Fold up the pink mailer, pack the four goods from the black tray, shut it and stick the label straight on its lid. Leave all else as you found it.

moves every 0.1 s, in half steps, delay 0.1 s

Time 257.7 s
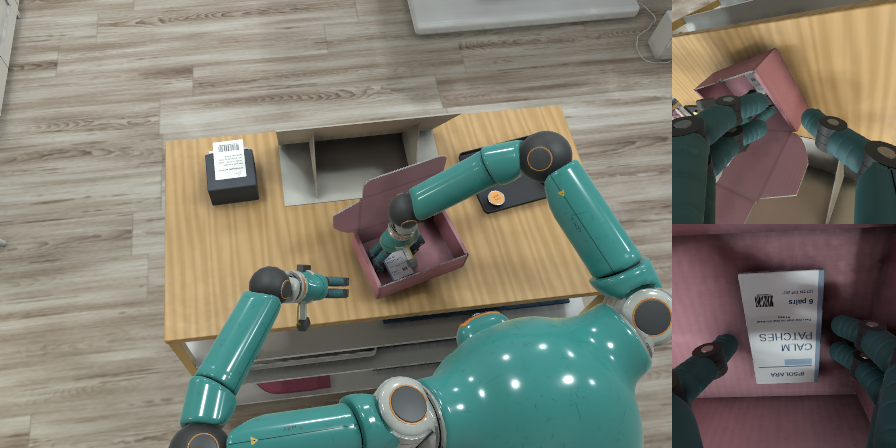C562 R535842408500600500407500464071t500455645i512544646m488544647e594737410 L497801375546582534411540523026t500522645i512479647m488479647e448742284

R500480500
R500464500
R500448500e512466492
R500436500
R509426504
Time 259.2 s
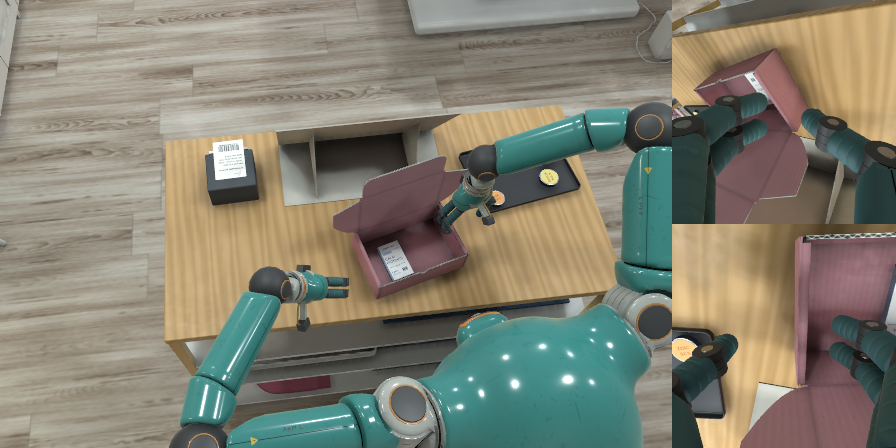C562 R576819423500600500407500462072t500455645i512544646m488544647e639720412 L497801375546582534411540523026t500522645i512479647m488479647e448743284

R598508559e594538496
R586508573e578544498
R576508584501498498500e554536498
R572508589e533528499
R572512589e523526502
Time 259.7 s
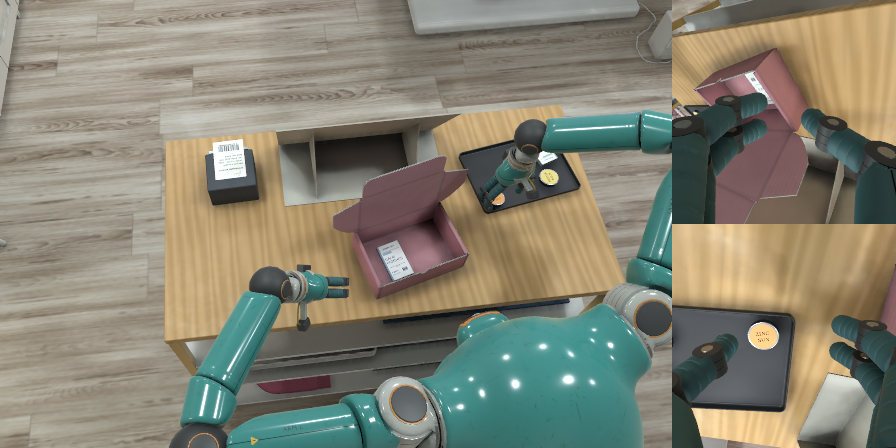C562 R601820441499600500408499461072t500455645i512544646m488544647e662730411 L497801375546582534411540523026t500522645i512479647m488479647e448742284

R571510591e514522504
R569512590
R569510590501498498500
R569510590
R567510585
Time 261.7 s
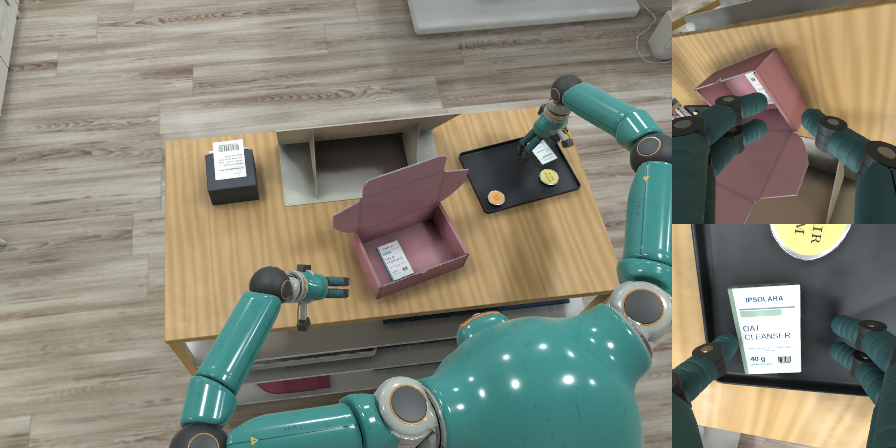C562 R634842487500600500409500458072t500455645i512544646m488544647e656755421 L497801375546582534411540523026t500522645i512479647m488479647e448742284

hold
hold
Rt500504500i500496500m500496500
Rt500505500i500495500m500495500
Rt500505500i500495500
Rt500505500i500495500m500495500
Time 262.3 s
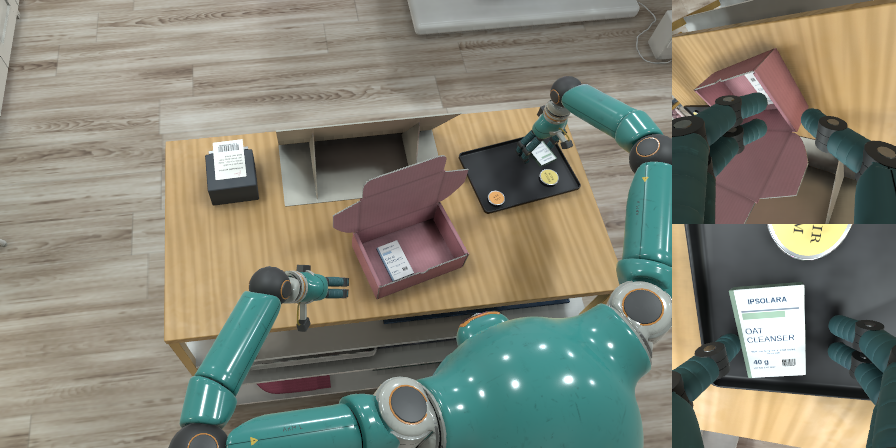C562 R634842487500600500409500458066t500458645i512541646m488542646e656756421 L497802375546582534411540523026t500522645i512479647m488479647e448742284

Rt500505500i500495500m500495500
Rt500505500i500495500m500495500
Rt500505500i500495500m500495500
Rt500505500i500495500m500495500
Rt500505500i500495500m500495500
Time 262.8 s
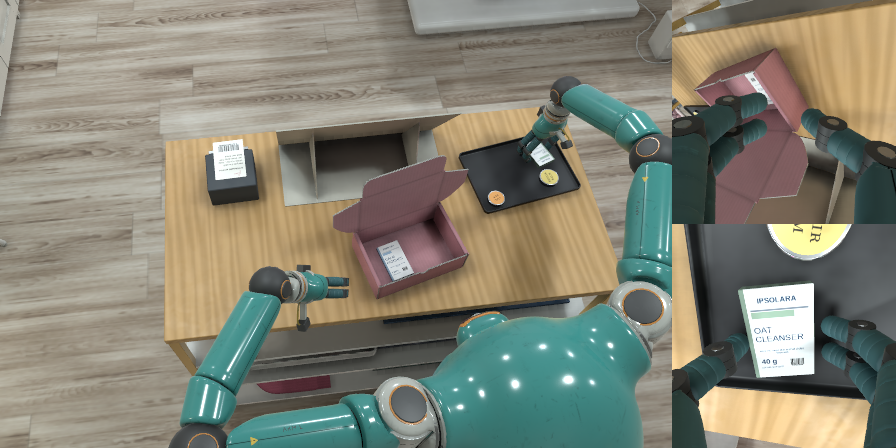C562 R634842487500600500409500458054t500465645i512535646m488537646e656756421 L497801375546582534411540523026t500522645i512479647m488479647e448742284

Rt500505500i500495500m500495500
Rt500505500i500495500m500495500
Rt500500499i500500501m500495500
Rt500503499i500498500m500499500
Rt500508498i500494499m500495499
Rt500514497i500491498m500492499
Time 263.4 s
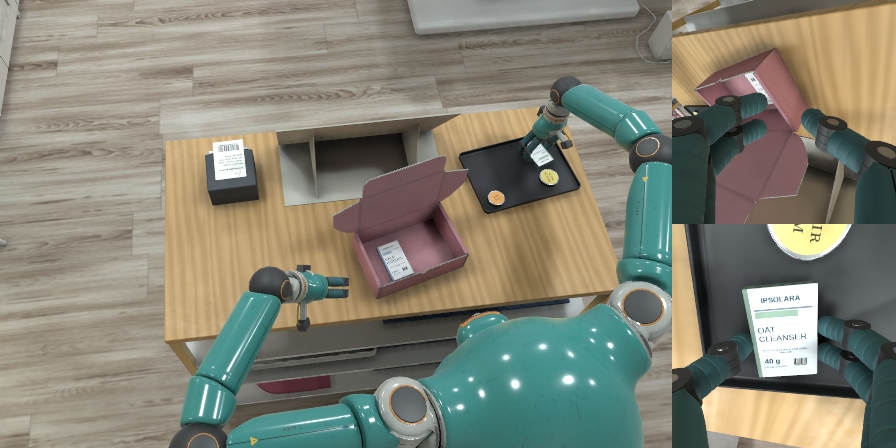C562 R634842487500600500409500458048t500468645i512533647m488533647e656756421 L497801375546582534411540523026t500522645i512479647m488479647e448742284

Rt500514497i500489498m500490498
hold
Rt500513497i500489498m500489498
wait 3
R504502502
R505502502
R505502502
R506502501
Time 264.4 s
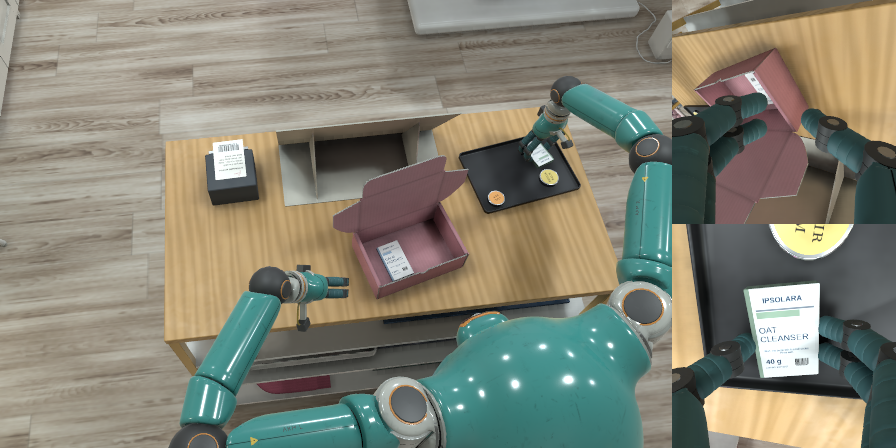C562 R634842487500600500409500458045t500470645i512532646m488533646e656756421 L497801375546582534411540523026t500522645i512479647m488479647e448742284

R506502501
R504502502
hold
hold
R502482501
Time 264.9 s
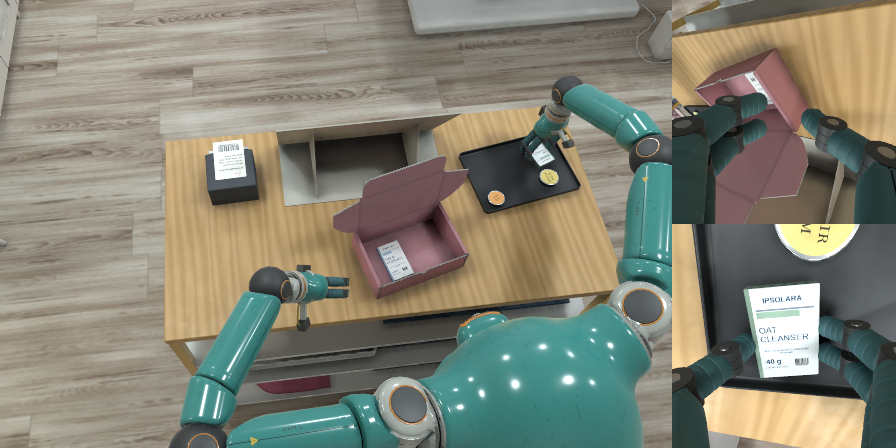C562 R635842487500600500409500458045t500470645i512532646m488533646e656756421 L497801375546582534411540523026t500522645i512479647m488479647e448742284

R500458500
R495436496
R488434484e515454485
R471444461500502500500e522448481
R452460437e527446475
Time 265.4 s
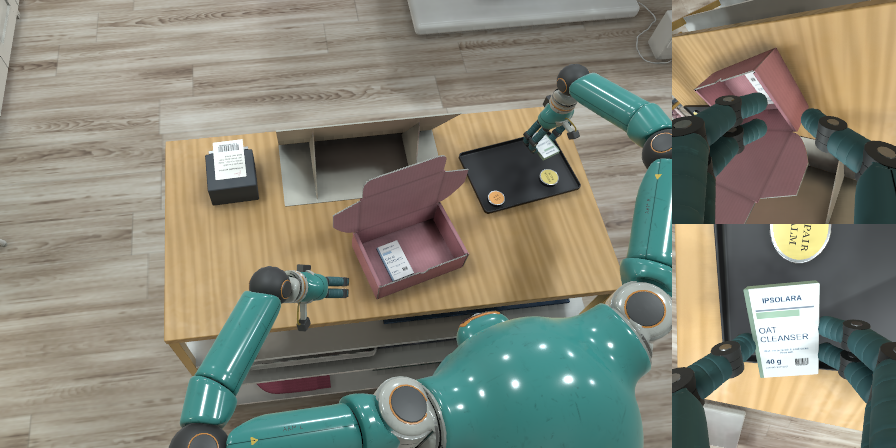C562 R633829485500600500409500458045t500470645i512532646m488533646e659749419 L497801375546582534411540523026t500522645i512479647m488479647e448742284

R437472419e524450476
R432482408500502500500e518458480
R428486406e512466483
R428484406499502502500e502468486 Le500496500
R429490405497502501500e493474492
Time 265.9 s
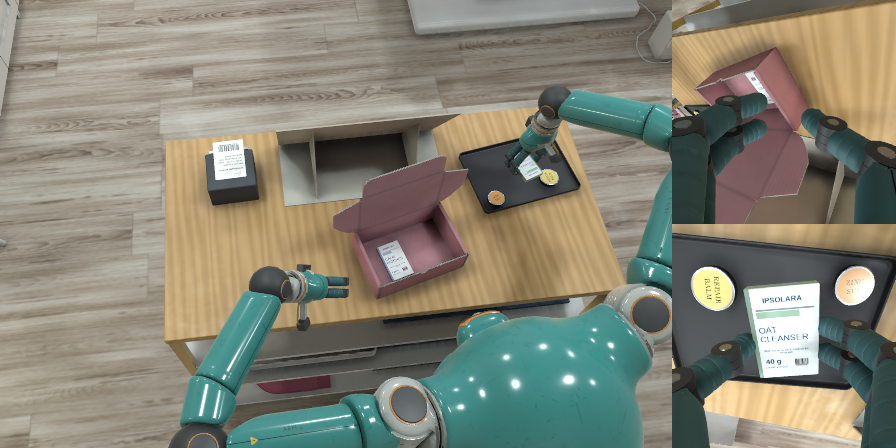C562 R615823462500600501408501460045t500470645i512532646m488533646e665736413 L497801375546582535411540523026t500522645i512479647m488479647e448742284

R429488405497502501500e485472493
R426482406499502502500
R428486406
R420488414497502501500
R412492423497504501500e432474509
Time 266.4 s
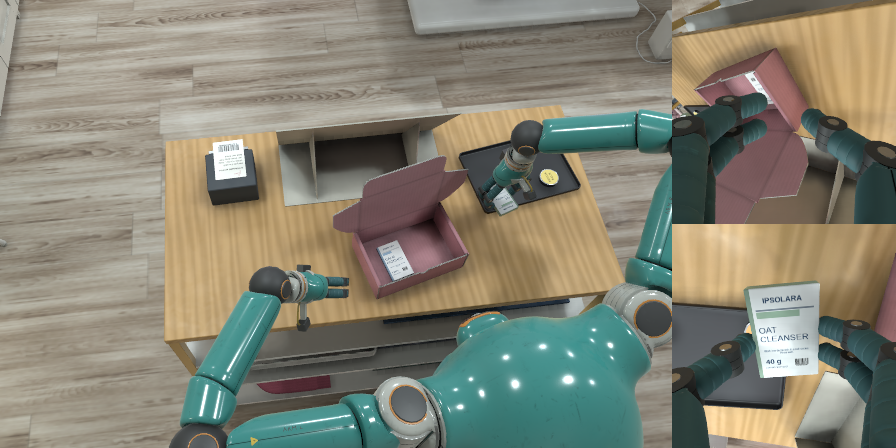C562 R596819436500600501408500461045t500470645i512532646m488533646e660729412 L497801375546582534411540523026t500522645i512479647m488479647e448742284

R401494436e412476511
R394496448e401484511
R388500456e397498511
R388504461500502500500e395504505
R400520464e399510501
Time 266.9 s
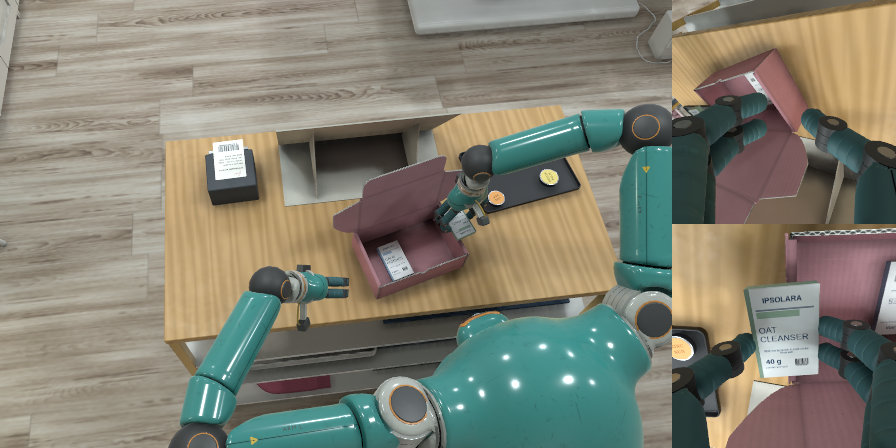C562 R567818421500600500407500463045t500470645i512532646m488533646e636724415 L497802375546582534411540523026t500522645i512479647m488479647e448742284

R417540470e411520502
R449558482
R479572493
R496570500
R500562500e483530508
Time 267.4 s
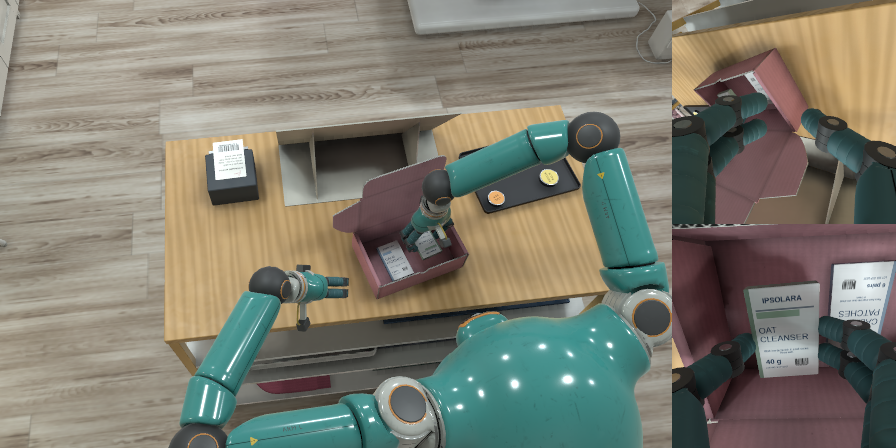C562 R552832415501600500407501464045t500470645i512532646m488533646e615731416 L497801375546582534411540523026t500522645i512479647m488479647e448743284

R501548498e485522504
R500534500e490514502
R500520500e497510503
R499504502
hold
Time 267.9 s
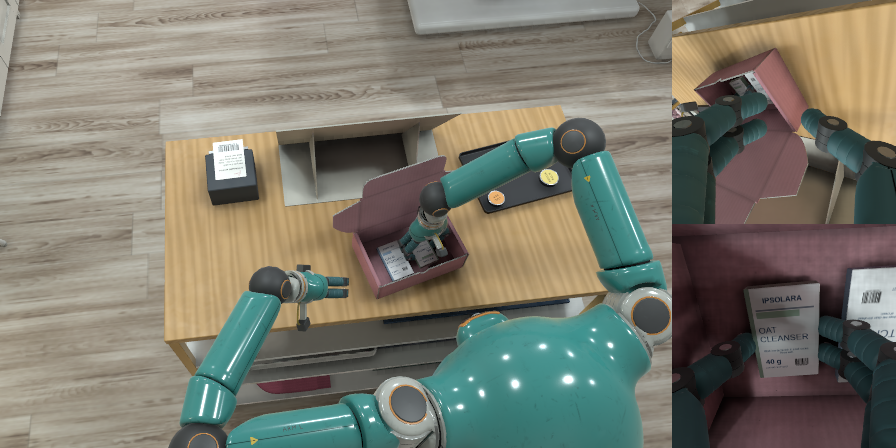C562 R552842415500600500407500464045t500470645i512532646m488533646e611738417 L497802375546582534411540523026t500522645i512479647m488479647e448742284

hold
R500500500t500509498i500491499m500492499
R500500500t500503500i500497500m500497500
Rt500499500i500501500m500501500
Rt500498500i500502500m500502500
R500498500t500497500i500504500m500504500
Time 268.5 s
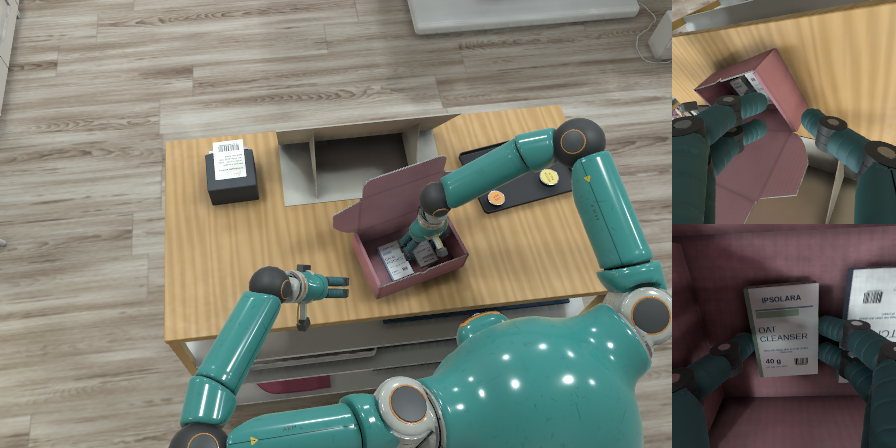C562 R552842415500600500407500464048t500469646i512533647m488534647e611738418 L497801375546582534411540523026t500522645i512479647m488479647e448742284

Rt500496500i500504500m500504500
Rt500487500i500511500m500512500
Rm500509500
Rt500488500
Rt500492500
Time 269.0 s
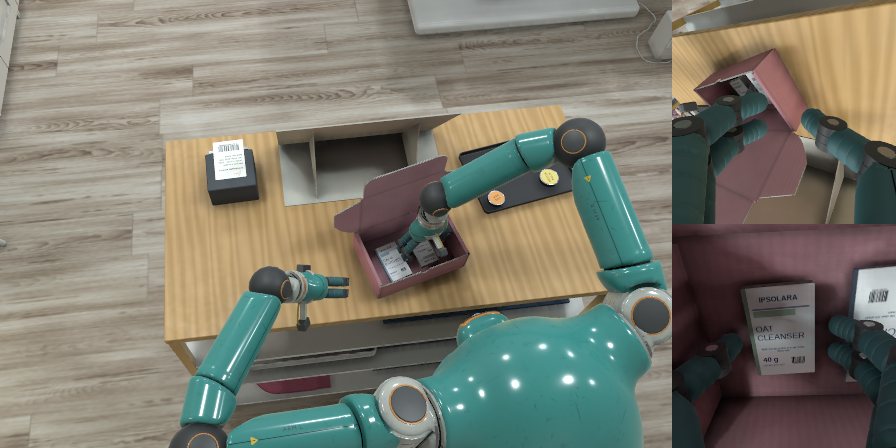C562 R552842415500600500407500464069t500457646i512543647m488544647e611738418 L497801375546582534411540523026t500522645i512479647m488479647e448742284

Rt500494499
hold
hold
R500498500t500500499
R500494500t500501500
R500478500t500502500
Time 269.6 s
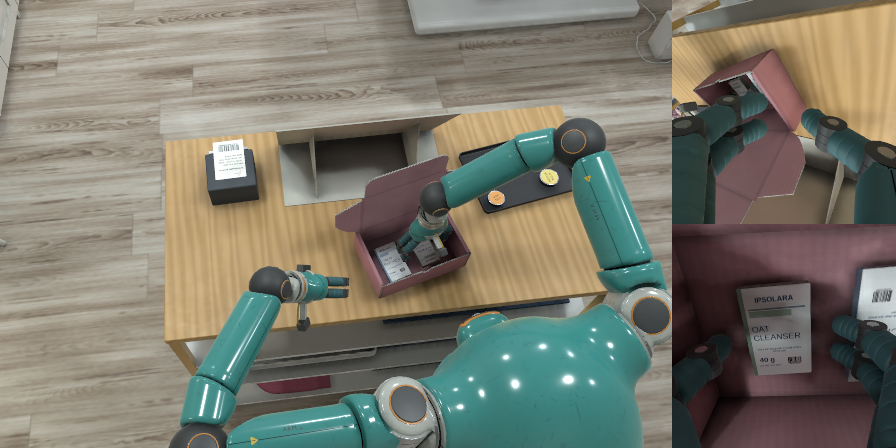C562 R552842415500600500407500464077t500450645i512545647m488545647e611738418 L497801375546582534411540523026t500522645i512479647m488479647e448742284

R500460500t500502501
R500444500t500502501
R504434500500502500500e520462489
R515426505t500501500e536454488
R534426511500504500500e554458491
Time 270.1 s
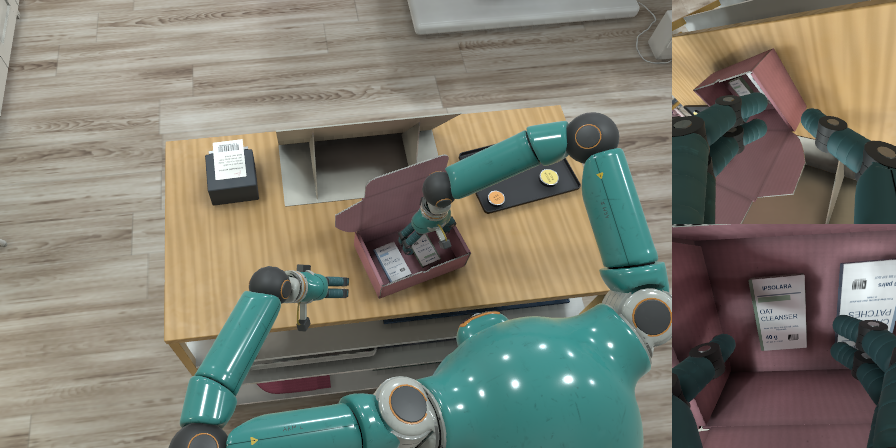C562 R552830415500600500407500464075t500453646i512545647m488545647e615731416 L497801375546582534411540523026t500522645i512479647m488479647e448743284

R566448525500508500500e577470495
R596480534498508499500e596488501
R612494539498508499500e605492496
R614498540500508500500
R612498544500510500500
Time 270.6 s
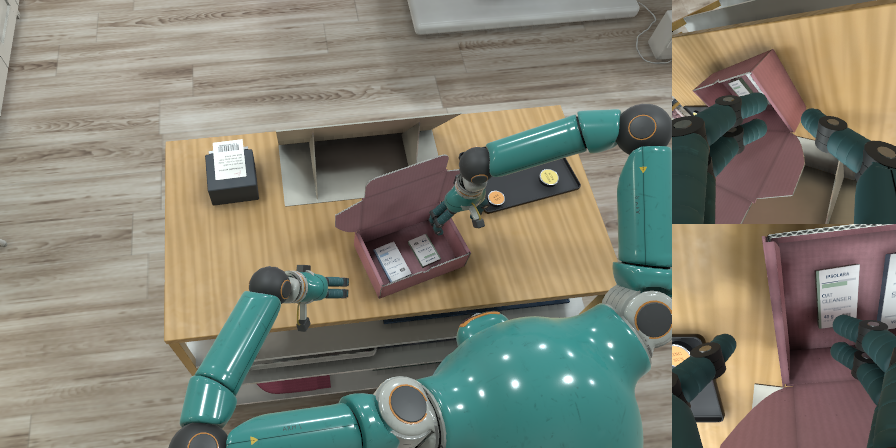C562 R572819422500600500405500470074t500454645i512545647m488545647e637724415 L497802375546582534411540522026t500522645i512479647m488479647e448743284

R610506547499510497500e594514485
R605508560499508497500e584518483
R597510567501508498500e583536487
R594514573501508498500e569536487
R593514577501508498500
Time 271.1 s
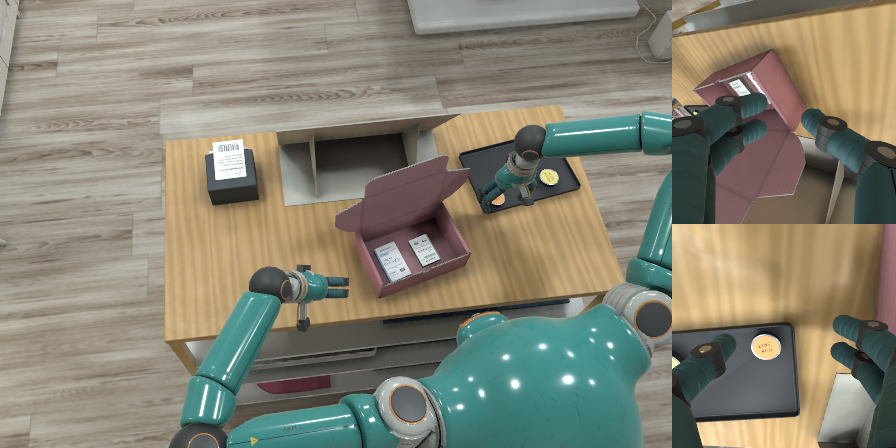C562 R601820437500600500402500478074t500454645i512545647m488545647e664730411 L497801375546582534411540523026t500522645i512479647m488479647e448742284

R593514577500508500500
R591512576500508500500
R588512572501508498500e520518496
R582512567501508498500e512514499
R569510557501506498500e508516501
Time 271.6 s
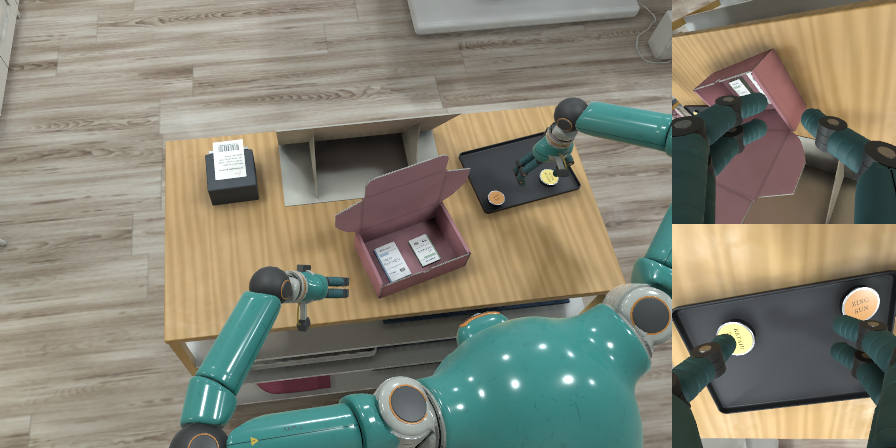C562 R626824457500600499401499485074t500454645i512545647m488545647e674737408 L497801375546582534411540523026t500522645i512479647m488479647e448743284

R553506543501504498500e503512503
R531506523501502498500e498506504
R509502509502502501500
hold
hold
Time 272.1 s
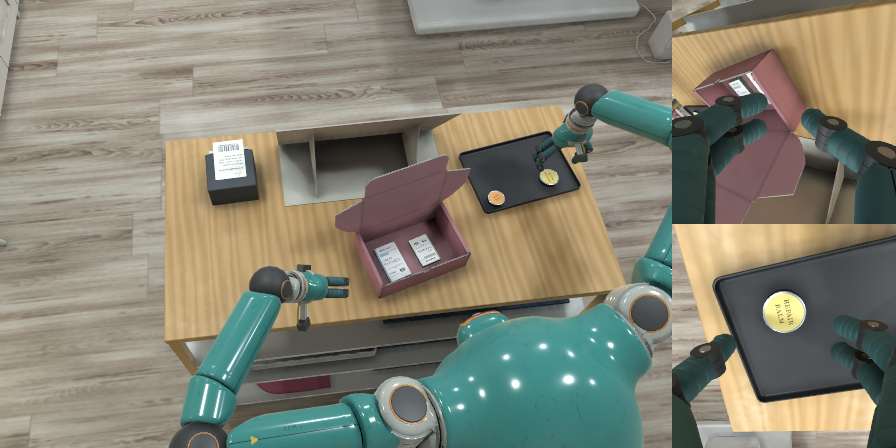C562 R638826467500600500401500489074t500454645i512545647m488545647e675739408 L497802375546582534411540522026t500522645i512479647m488479647e448742284

R497528501t500504500i500496500m500496500
R499558502t500505500i500495500m500495500
R499568502t500505500m500495500
R499560502t500505500i500495500m500495500
R500546500t500505500i500495500m500495500
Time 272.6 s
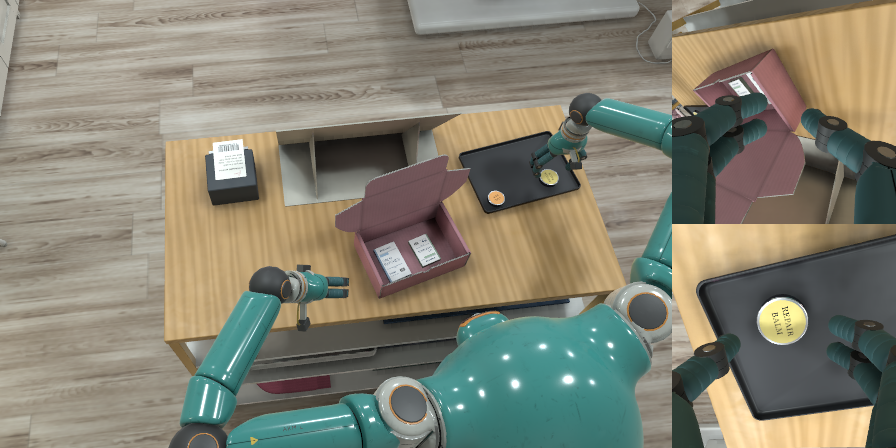C562 R638835467500600500401500489066t500458645i512541647m488541647e674743411 L497802375546582534411540522026t500522645i512479647m488479647e448742284

R501532498t500505500i500495500m500495500
R500516500t500505500i500495500m500495500e490502507
Rt500505500i500495500m500495500
Rt500505500i500495500m500495500
Rt500505500i500495500m500495500
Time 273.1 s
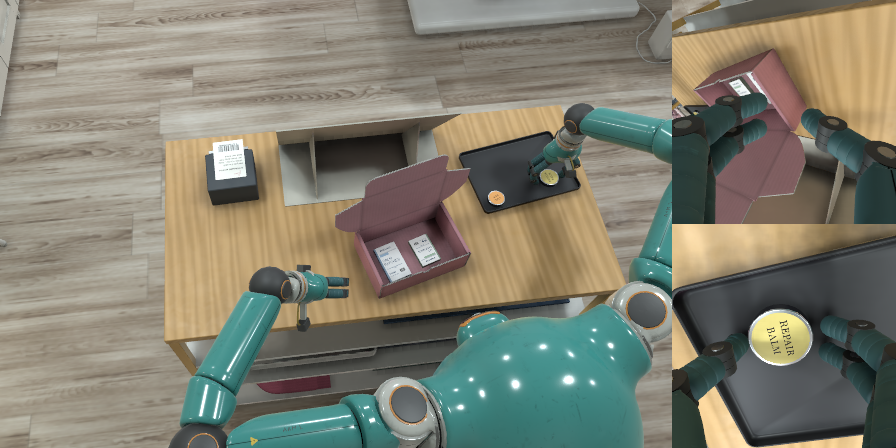C562 R638842467499600500401499489053t500465645i512535647m488535647e672745413 L497801374546582534411540523026t500522645i512479647m488479647e448742284

Rt500505500i500495500m500495500
Rt500505500i500495500m500495500
Rt500505500i500495500m500495500
Rt500500499i500499500m500495500
R503500499t500503499i500498499m500498499
R503482499t500509498i500494499m500494499
